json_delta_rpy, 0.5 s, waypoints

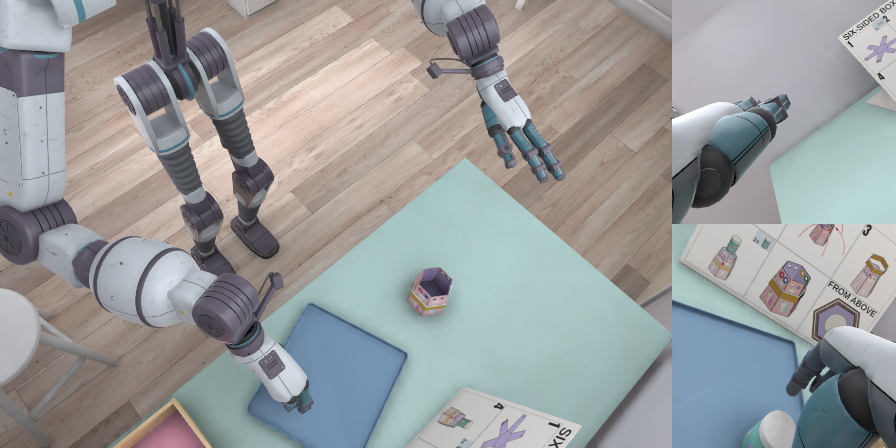R 668 -280 870, 0 0 -100, 100 -4 0, 55, tips 22 7 154, 22 111 155, 9 54 93. L 638 330 1026, 33 -4 -94, -93 13 -34, 35, tips 72 -128 92, 38 -177 119, 6 -190 126. Base. Camera 853 -400 1932, -31 35 -88, 68 73 6

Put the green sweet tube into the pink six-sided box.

{"right": {"position": {"x": -0.1, "y": 0.0, "z": -0.1}, "rotation": {"roll": 0.0, "pitch": -0.1, "yaw": -0.1}, "grip": 0.29, "thumb": {"thumb_x": 0.0, "thumb_y": 15.2, "thumb_z": 0.0}, "index": {"index_x": 0.0, "index_y": -15.7, "index_z": 0.2}, "middle": {"middle_x": 0.0, "middle_y": 0.1, "middle_z": -0.7}}, "left": {"grip": 0.29, "thumb": {"thumb_x": 0.0, "thumb_y": -0.7, "thumb_z": -0.3}}, "base": {"forward": 0.0, "left": -0.3, "turn_left": 0.0}}
